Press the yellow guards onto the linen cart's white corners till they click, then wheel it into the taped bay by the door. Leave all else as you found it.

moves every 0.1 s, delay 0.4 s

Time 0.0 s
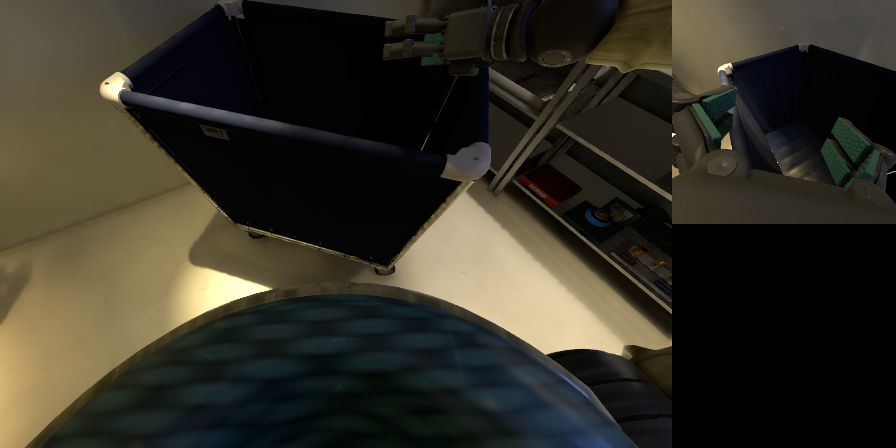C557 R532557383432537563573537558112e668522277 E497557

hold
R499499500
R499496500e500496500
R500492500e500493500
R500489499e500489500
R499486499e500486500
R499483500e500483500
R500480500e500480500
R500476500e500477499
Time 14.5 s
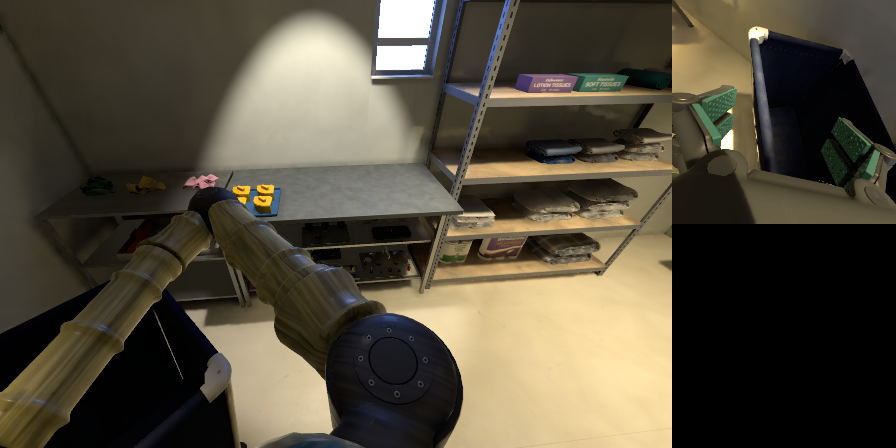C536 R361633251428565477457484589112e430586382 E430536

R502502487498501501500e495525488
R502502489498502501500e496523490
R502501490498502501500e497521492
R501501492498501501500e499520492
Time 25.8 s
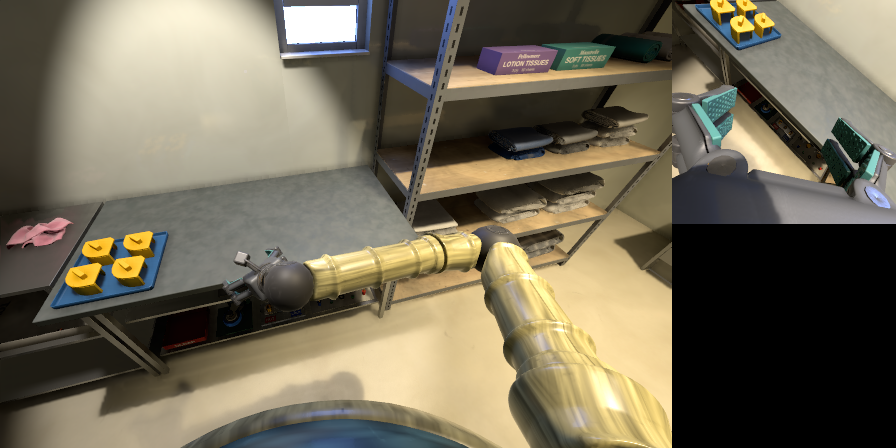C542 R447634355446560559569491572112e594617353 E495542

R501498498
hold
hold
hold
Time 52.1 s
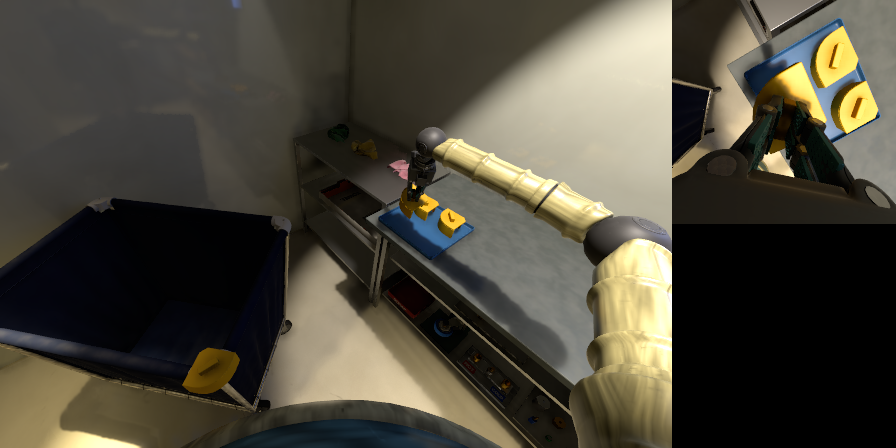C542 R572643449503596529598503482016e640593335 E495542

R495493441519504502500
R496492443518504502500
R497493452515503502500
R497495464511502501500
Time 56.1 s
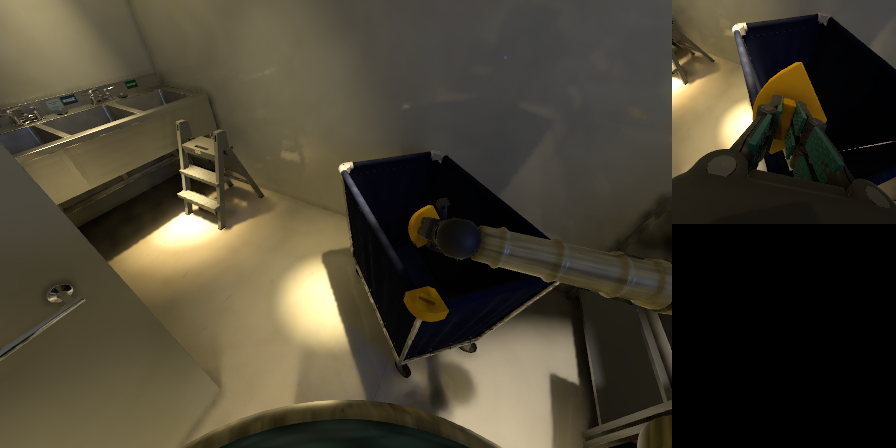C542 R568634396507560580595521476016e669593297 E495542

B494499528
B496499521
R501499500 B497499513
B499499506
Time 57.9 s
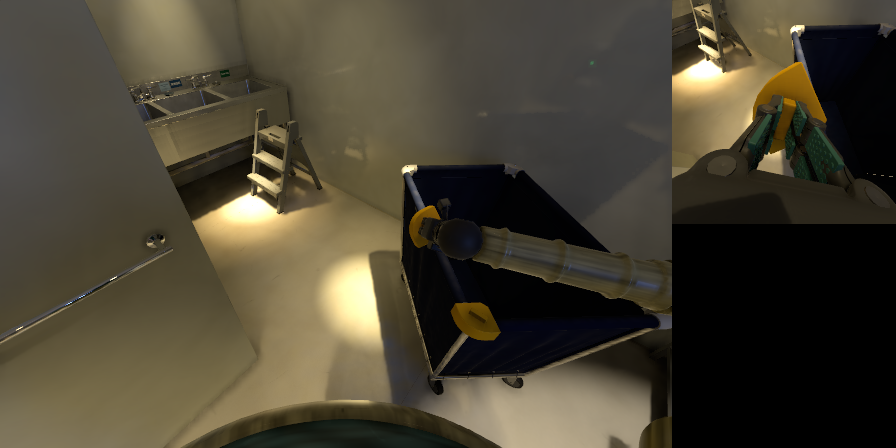C542 R569634396507560580595521476016e671593294 E495542

B550501508
B556501507
B561501507
B564501507
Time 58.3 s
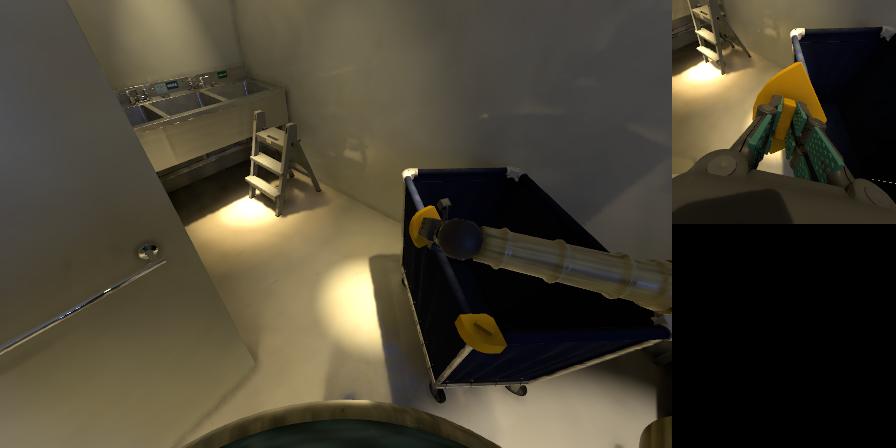C542 R569634396507560580595521476016e671593293 E495542

B567501506
B568501505
B570501505
B568501505
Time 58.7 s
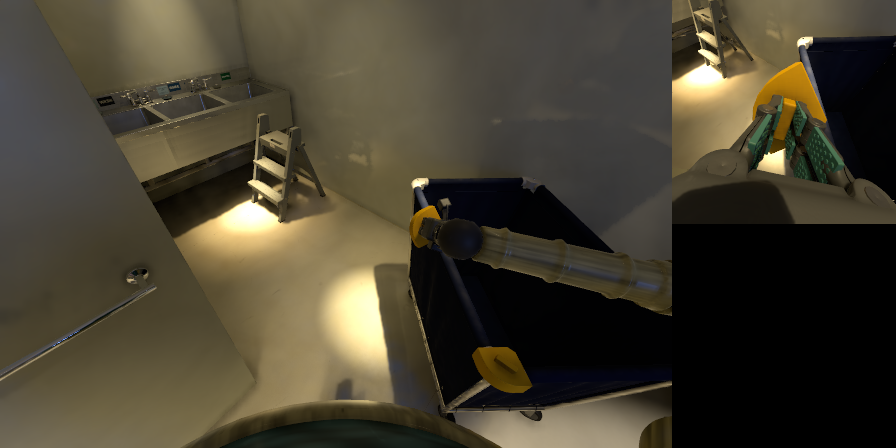C542 R569634396507560580595521476016e670593297 E495542

B566501504
B564501503
B559501503
B554501502
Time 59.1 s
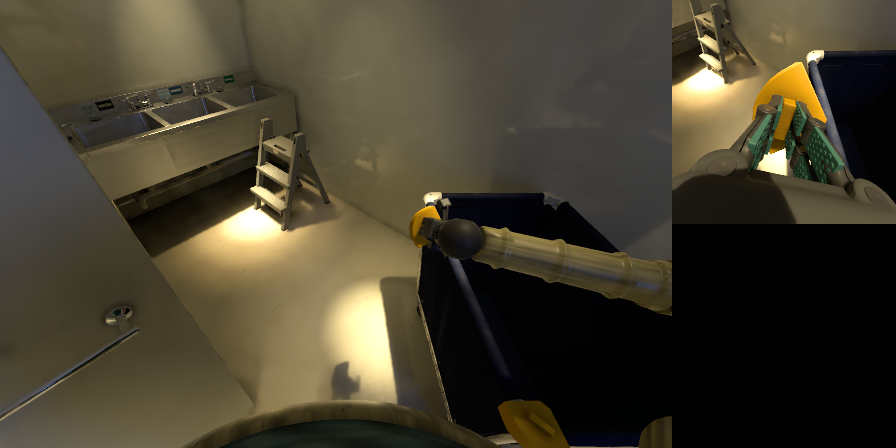C542 R569634396507560580595521476016e671593293 E495542

B547501501
B541501501
B534501501
B526501500
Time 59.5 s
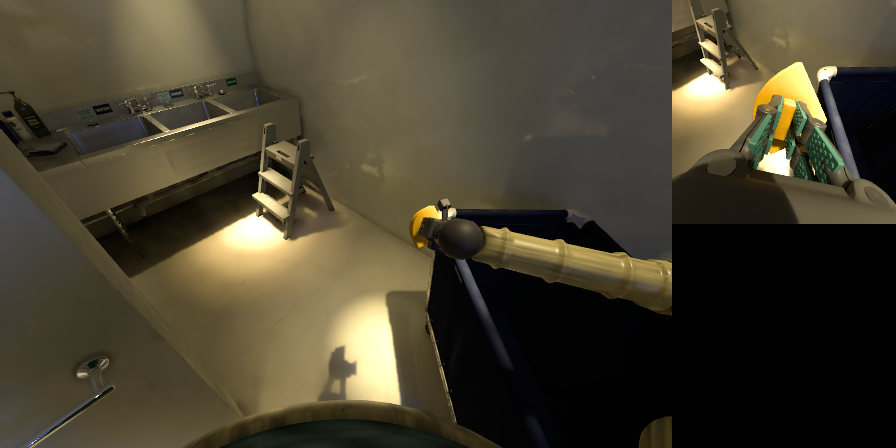C542 R569634395507560580595521476016e671593293 E495542

B518501499
B509501499
hold
hold
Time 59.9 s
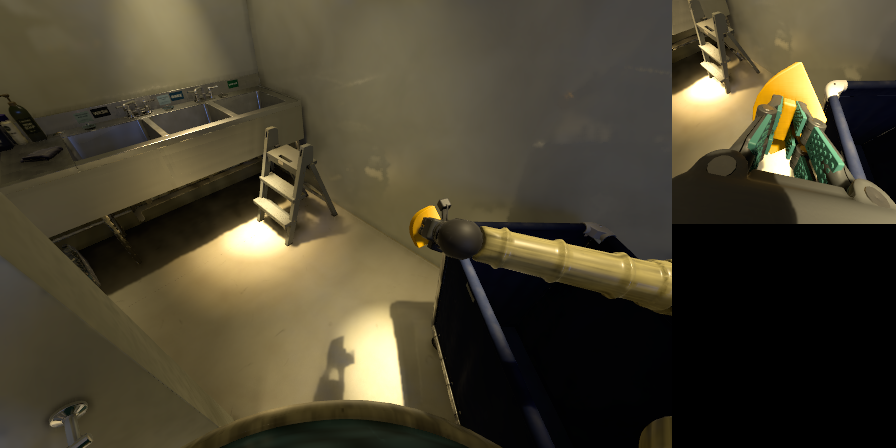C542 R569635395507560580595521476016e671593292 E495542

hold
hold
hold
hold
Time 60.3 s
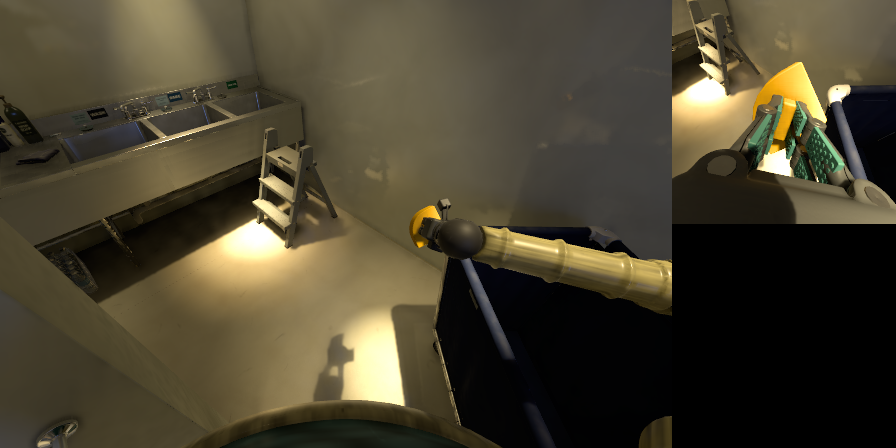C542 R569634395507560580595521476016e671593293 E495542

R501499501 B500500500
R512502509497502501500
R526505519493505502500
R539506529489508503500
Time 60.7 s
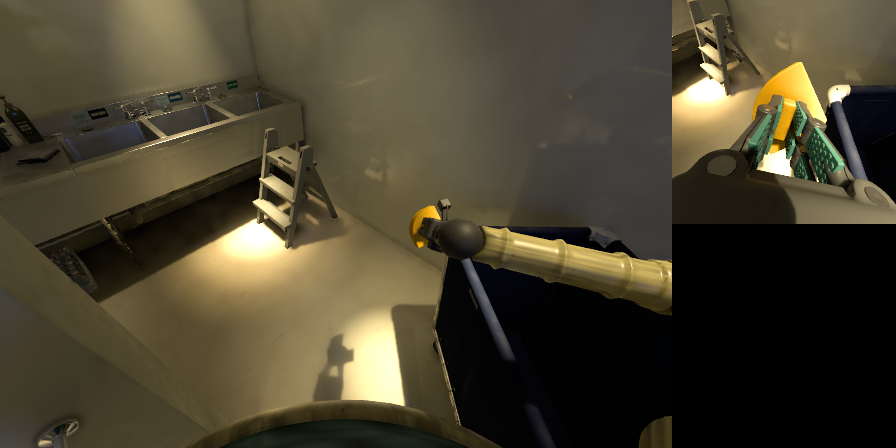C542 R569634395507560580595521476016e671593293 E495542

R547506533488509504500
R551505534487510504500e501497499
R553504532487510504500
R554507530486510505500
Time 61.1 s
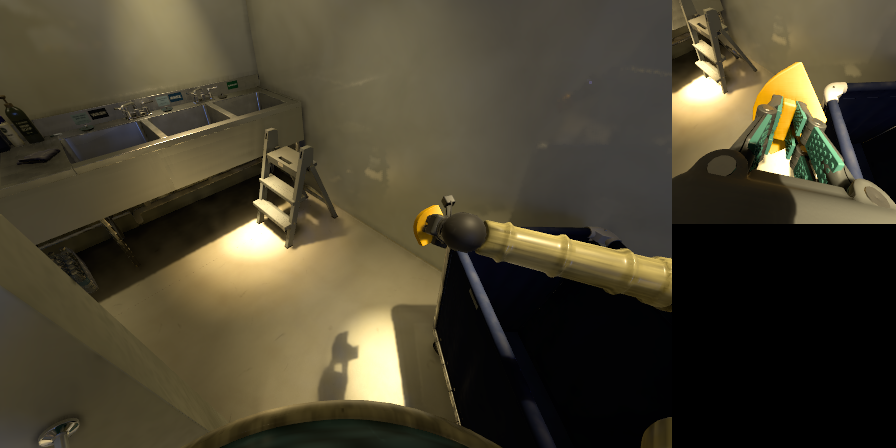C542 R575636400509564576593521471016e672592292 E495542

R554510528485510506500
R553516524482509507500
R551524521479508507500e489505521
R550530519477508508500e485511526
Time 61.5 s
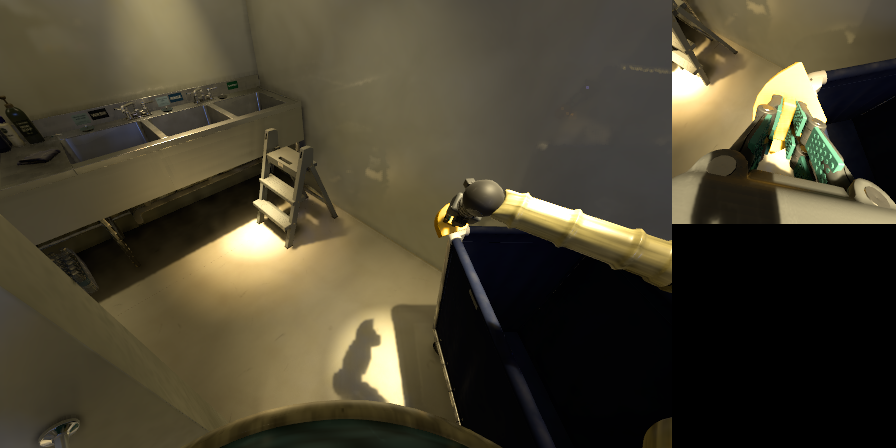C542 R598639414514579560587519454016e671590292 E495542

R547533517477508508500
R539529514480507507500
R528522510485505505500
R514511504492503502500
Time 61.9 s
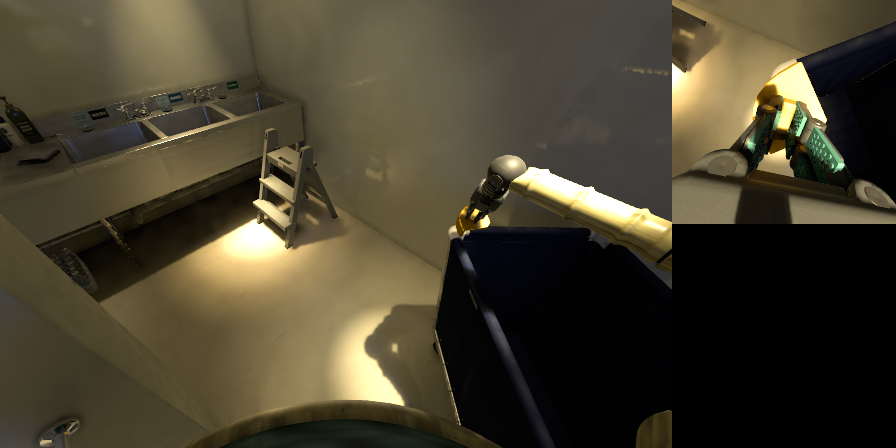C542 R622647426511594533577513438016e668590298 E495542

R503502500
hold
hold
hold
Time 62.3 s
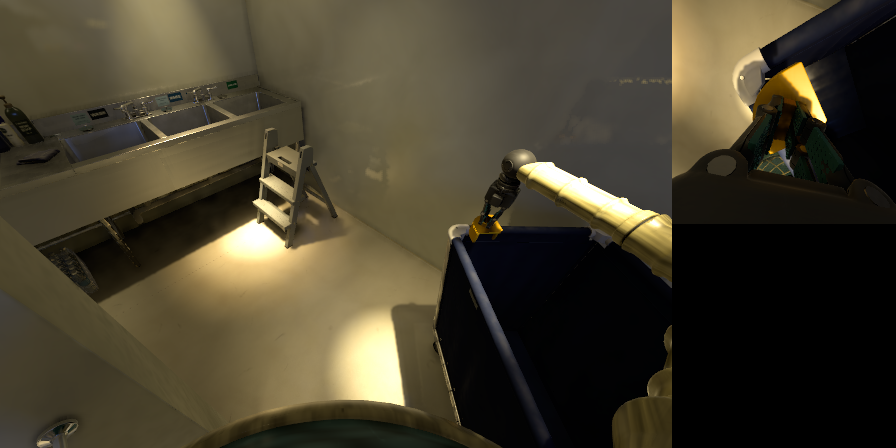C542 R639660431500600502569502428016e660594311 E495542

hold
R491501510
R482502521
R474504529
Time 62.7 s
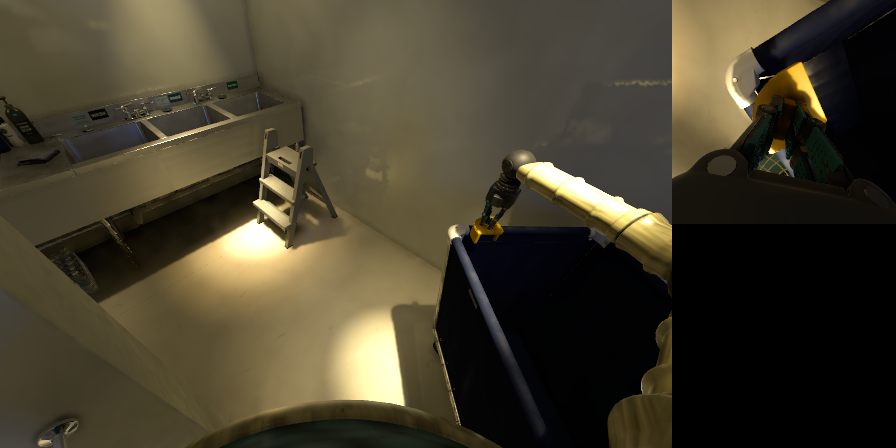C542 R640661432500600500569500427016e659594313 E495542

R471505531e473508530
R472509529e472510529
R478515524e475510524
R488521514
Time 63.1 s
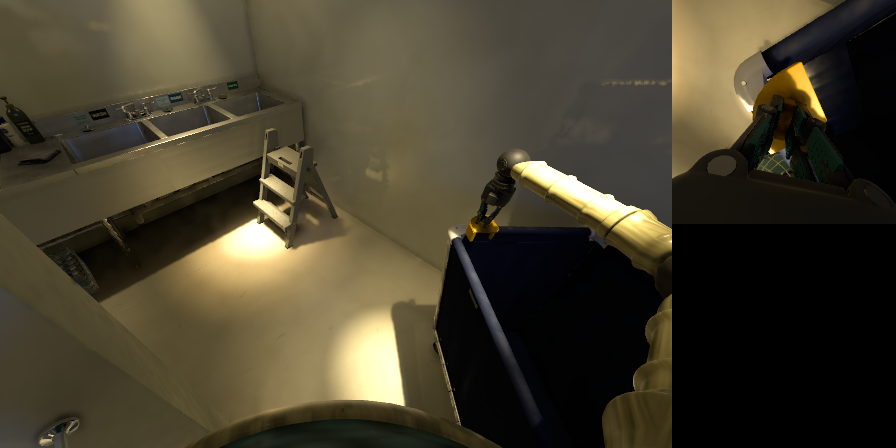C542 R637661437500600500569500427016e655595318 E495542

R497524504
R501516499
R500504499
R498498499500499500500
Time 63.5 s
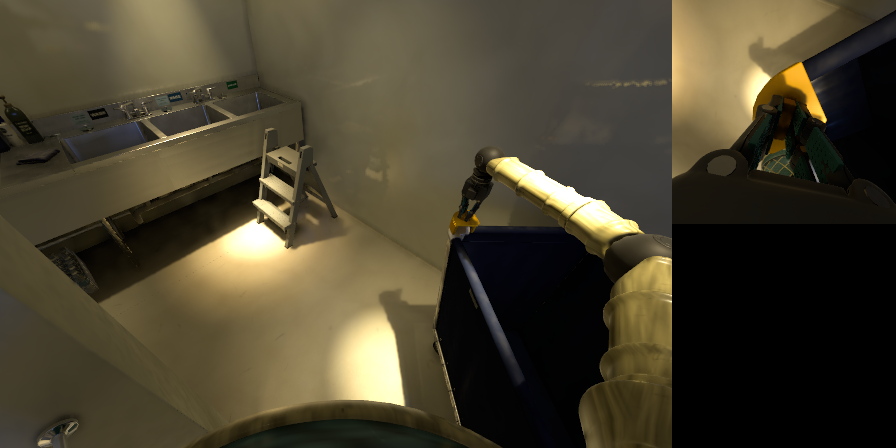C542 R627666449500600499569500427016e644598330 E495542

hold
hold
hold
R501499500
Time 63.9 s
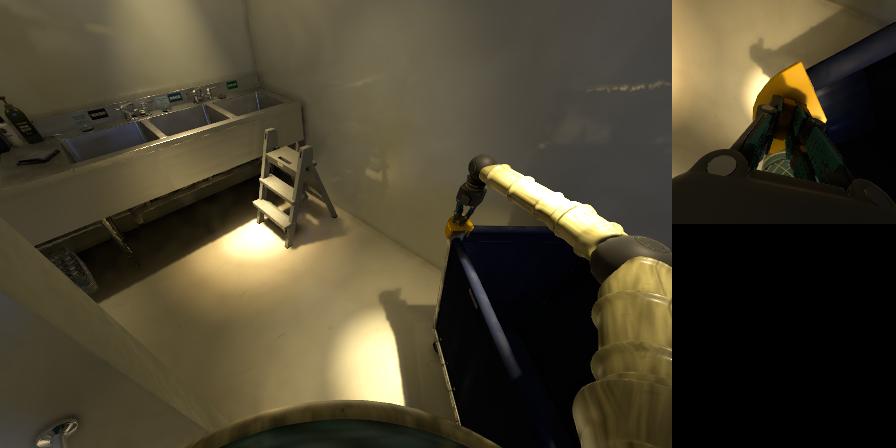C542 R625674450500600500569500427016e641601331 E495542

R501502500
R501508499500501500500
R500512499
R500511500
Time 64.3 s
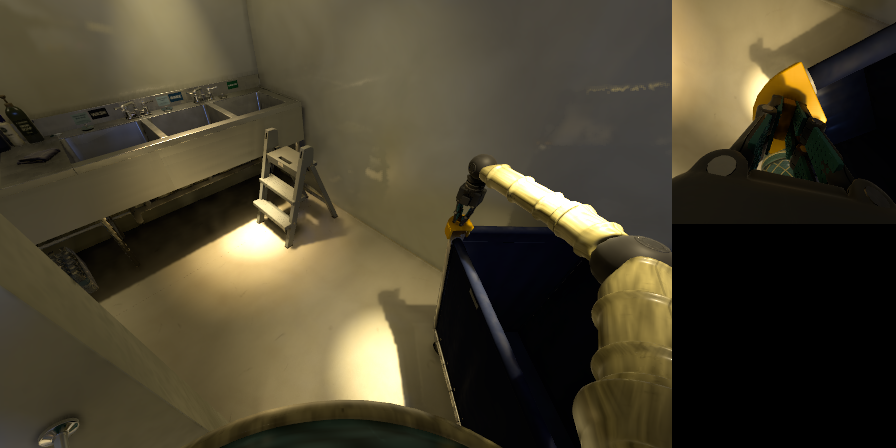C542 R626673450500600500569500428016e642601332 E495542

R500509500
R499508499
R500508499501500499500
R500513499
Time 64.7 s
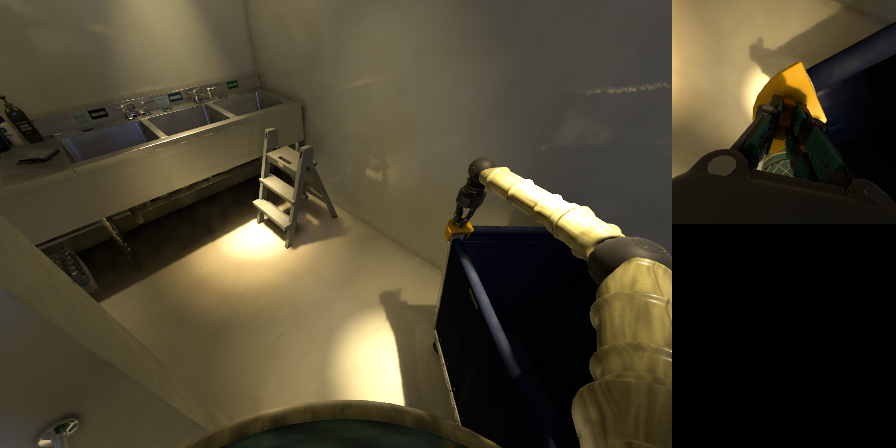C542 R626677450500600500569500427016e641602332 E495542

R500518500
R500524500
R500527500
R500527500
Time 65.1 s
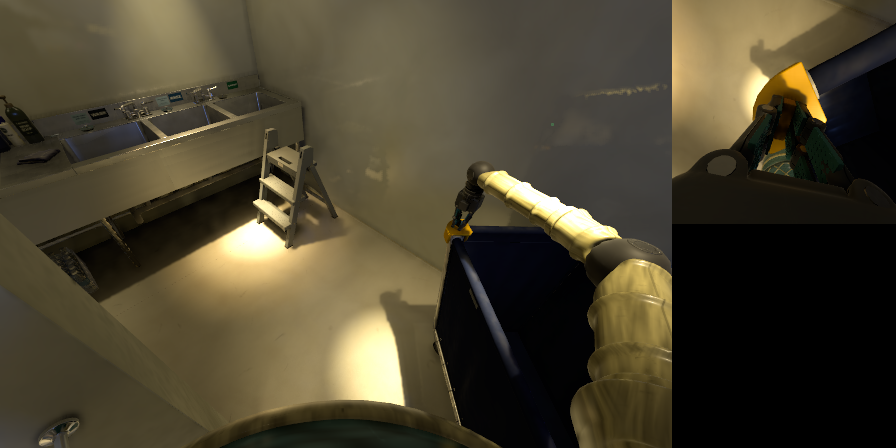C542 R626680450501600501569500427016e641603332 E495542

hold
hold
hold
hold
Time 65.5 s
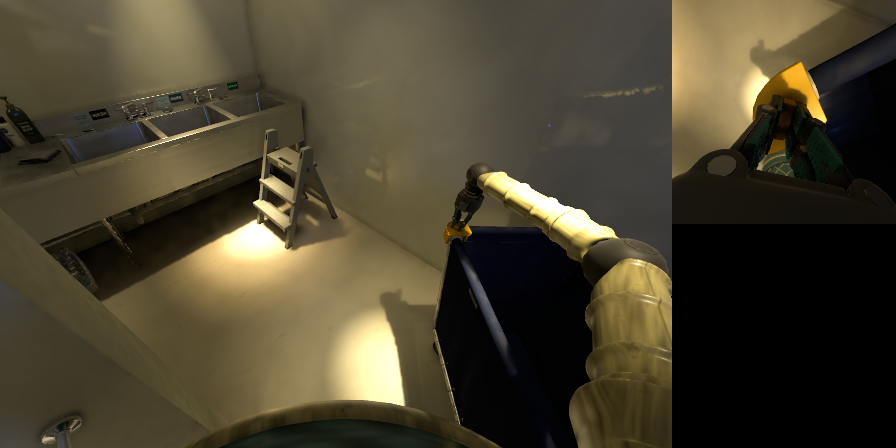C542 R627680452500600501569501427016e641604334 E495542

R500511499
R500499499e504500496
R500496499
R500495499
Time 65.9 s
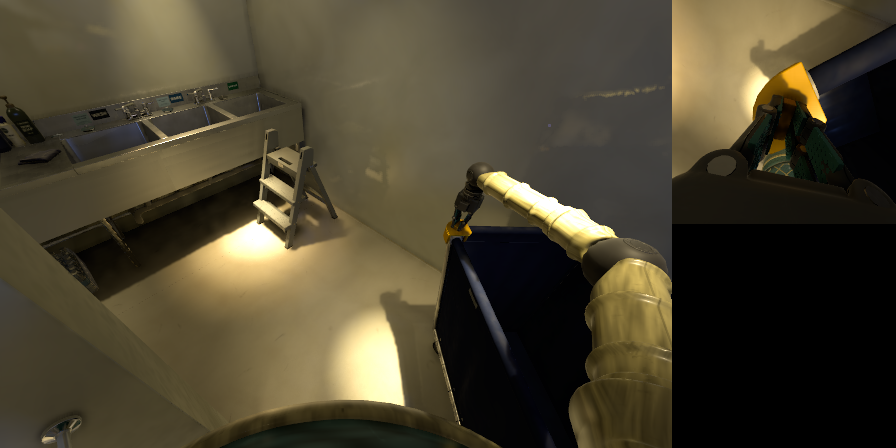C542 R627680452500600501569501427016e641604334 E495542

hold
hold
R500496499499500500529
hold
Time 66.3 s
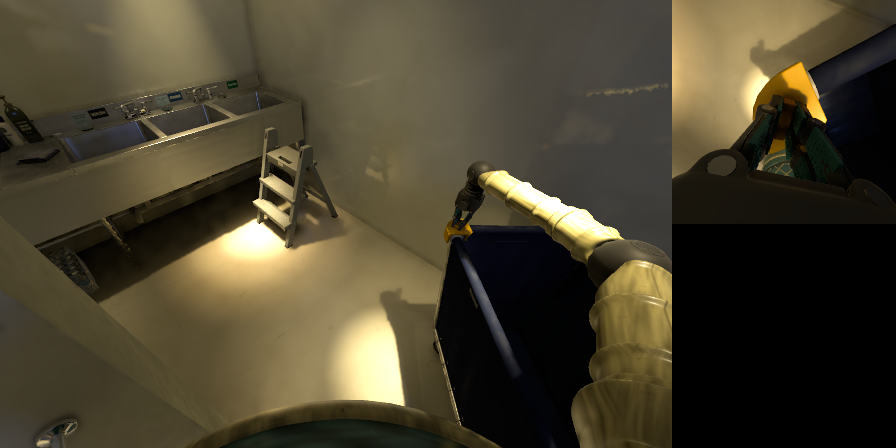C542 R626679450500600501568501427016e641603331 E495542

hold
hold
R499498500
R499485500
